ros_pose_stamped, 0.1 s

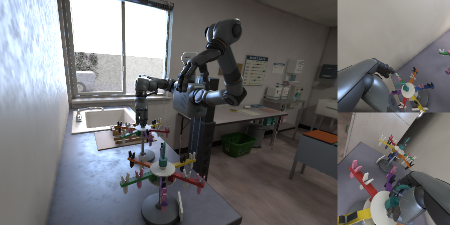R 511 265 220, 1 1 -100, 30 95 1, 19, tips 14 30 123, 25 66 124, 6 66 124, -14 62 121. L 438 605 461, 0 0 -100, -100 0 0, 96, tips 17 13 122, 29 -106 123, 6 -107 125, -18 -107 121. Base. Camera 781 1092 535, -44 -85 -28, -90 44 6
right_pose: {position: {x: 0.5109, y: 0.2653, z: 0.2202}, orientation: {x: 0.151, y: 0.988, z: 0.004, w: 0.003}}
right_gripper: {position: 0.0193}
right_thumb: {thumb_x: 0.0144, thumb_y: 0.0302, thumb_z: 0.1227}
right_index: {index_x: 0.0253, index_y: 0.0662, index_z: 0.1245}
right_middle: {middle_x: 0.0056, middle_y: 0.0658, middle_z: 0.1236}
right_ring: {ring_x: -0.0139, ring_y: 0.0616, ring_z: 0.1213}
left_pose: {position: {x: 0.4380, y: 0.6050, z: 0.4605}, orientation: {x: 0.708, y: -0.706, z: 0.000, w: 0.001}}
left_gripper: {position: 0.0960}
left_thumb: {thumb_x: 0.0169, thumb_y: 0.0126, thumb_z: 0.1220}
left_index: {index_x: 0.0291, index_y: -0.1060, index_z: 0.1235}
left_middle: {middle_x: 0.0056, middle_y: -0.1069, middle_z: 0.1246}
left_ring: {ring_x: -0.0180, ring_y: -0.1070, ring_z: 0.1210}
base: {forward: 0.0000, left: 0.0000, turn_left: 0.000}

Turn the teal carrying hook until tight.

right_pose: {position: {x: 0.5118, y: 0.2664, z: 0.2171}, orientation: {x: 0.294, y: 0.956, z: 0.003, w: 0.004}}
right_gripper: {position: 0.0045}
right_thumb: {thumb_x: 0.0224, thumb_y: 0.0636, thumb_z: 0.1083}
right_index: {index_x: 0.0233, index_y: 0.0436, index_z: 0.1157}
right_middle: {middle_x: 0.0056, middle_y: 0.0556, middle_z: 0.1198}
right_ring: {ring_x: -0.0141, ring_y: 0.0616, ring_z: 0.1214}
left_pose: {position: {x: 0.4396, y: 0.6063, z: 0.4594}, orientation: {x: 0.708, y: -0.706, z: 0.000, w: 0.001}}
